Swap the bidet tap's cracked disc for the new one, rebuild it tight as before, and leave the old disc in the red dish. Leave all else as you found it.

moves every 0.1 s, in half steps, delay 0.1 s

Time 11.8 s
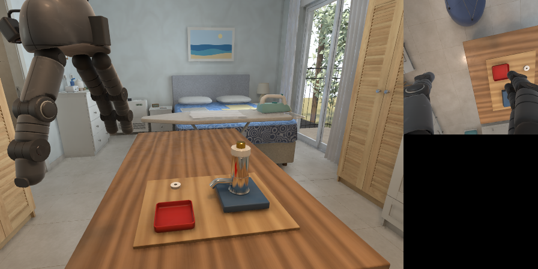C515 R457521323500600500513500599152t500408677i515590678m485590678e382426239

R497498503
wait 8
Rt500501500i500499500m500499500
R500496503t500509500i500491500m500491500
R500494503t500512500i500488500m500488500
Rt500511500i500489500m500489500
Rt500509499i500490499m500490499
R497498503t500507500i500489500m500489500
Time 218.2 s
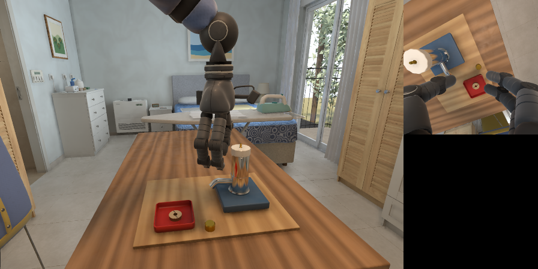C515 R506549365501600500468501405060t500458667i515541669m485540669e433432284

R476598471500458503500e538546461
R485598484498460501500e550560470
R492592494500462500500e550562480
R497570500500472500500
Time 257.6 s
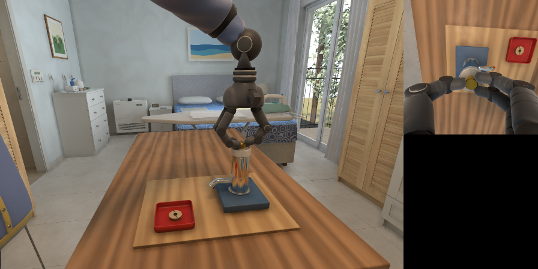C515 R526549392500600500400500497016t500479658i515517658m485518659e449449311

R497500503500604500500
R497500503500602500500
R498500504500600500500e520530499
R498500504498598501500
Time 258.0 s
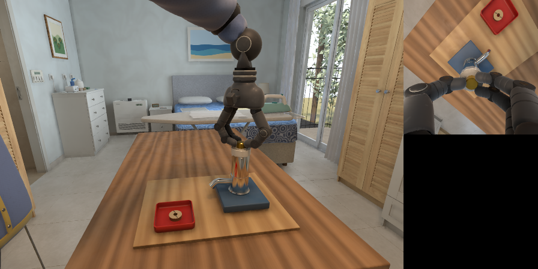C515 R526549392500600500427500569016t500480658i515517659m485519659e455456307

R498500504498596501500
R499500506500596500500e516522500
R499500506499594498500e508512504
R501498504499594498500e504506507
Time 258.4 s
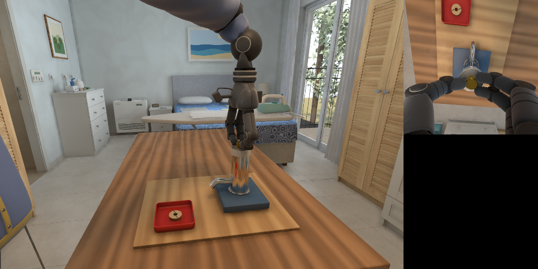C515 R526549392500600501492499600016t500480658i515518658m485518659e458461306

R501498504500594500500e502504509
R501498504500594500500e502502509
R503498503500592500500e503504510
R503498503500592500500e502504509
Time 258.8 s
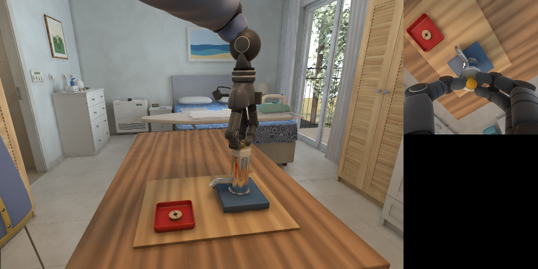C515 R525549392500600500559500581015t500480658i515517658m485518659e458461306

R503498503500594500500e502504509
R503498500500584500500e505504509
R503498500500550500500
hold
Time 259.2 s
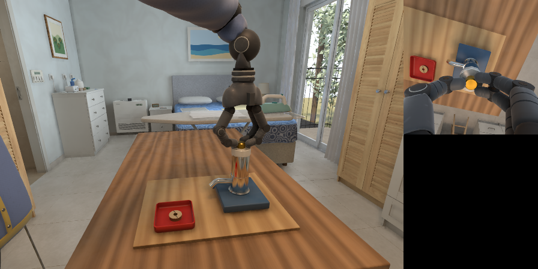C515 R525549393500600500597500526015t500479658i515516658m485518659e458461306

hold
Rt500508497
Rt500504499i500499500m500497499e496494514
Rt500499500i500501500m500501500e493488513
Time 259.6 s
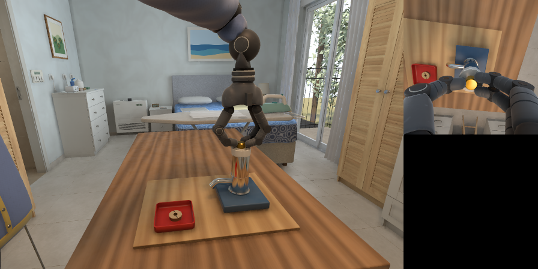C515 R525549393501600500598499519015t500479658i515516658m485518659e458461306

R502498499498498501500t500498500i500502500m500502500e490484516
R502498499t500497499i500503500m500504500e490488513
R502498499500498500500t500497499i500505500m500505500e492490509
R500494500t500492502i500511501m500509501e489486509
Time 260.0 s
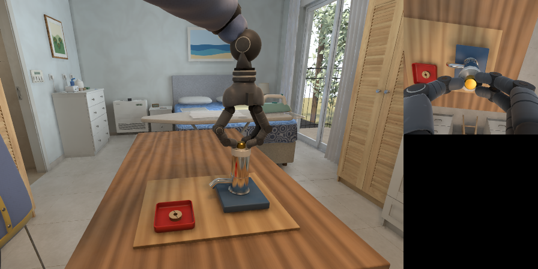C515 R526549392500600500598500519021t500476658i515517658m485520659e456458308

R497478503t500484504i500519506m500516506e483474517
R495462504500498500500t500482512i500525519m500523519e472462523
R490440503t500476516i500522516m500522516e457446527
R482426500t500477513i500522511m500525511e446436526
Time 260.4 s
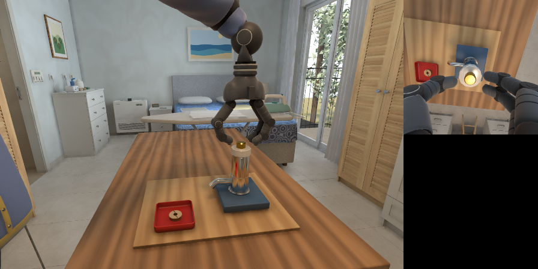C515 R526544392500600500598500520059t500459666i515540671m485541672e451451310

R466422497t500483507i500517504e449442508
R451430494e460458489
R442438493e467466478
R440446492e460460483
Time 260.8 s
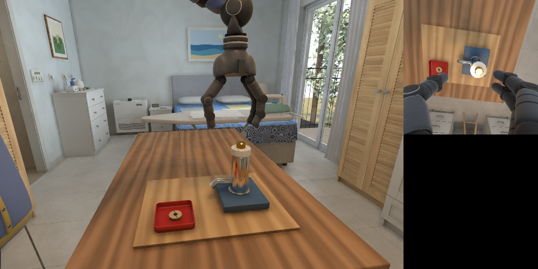C515 R518528391500600500598500520098t500438677i515559678m485560678e440438311

R452458495e458460493
R467470498e472474500
R483484501
hold
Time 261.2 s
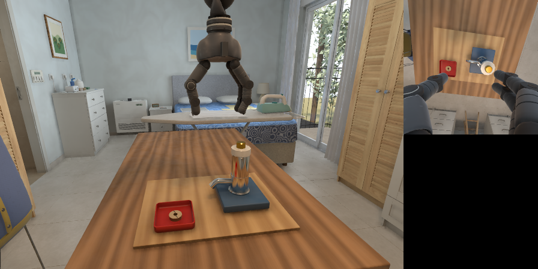C515 R509520390500600500598500520099t500438676i515560678m485560678e431429307

hold
hold
hold
hold
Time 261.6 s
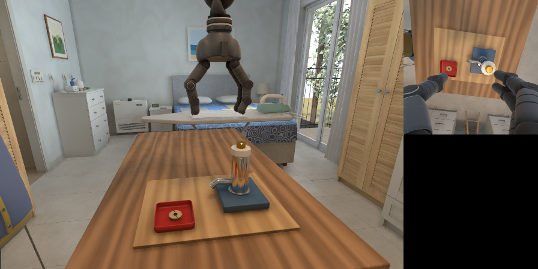C515 R509521389500600500598500520099t500438676i515560678m485560678e431429307

hold
R497498503
hold
hold
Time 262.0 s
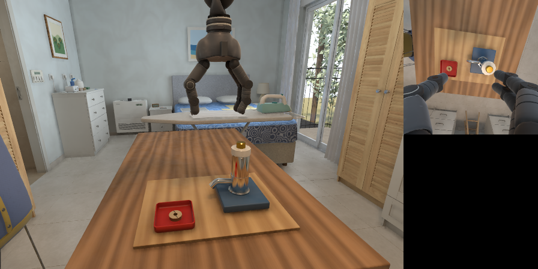C515 R508521390500600500598500520099t500438676i515560678m485560678e431429307

hold
hold
hold
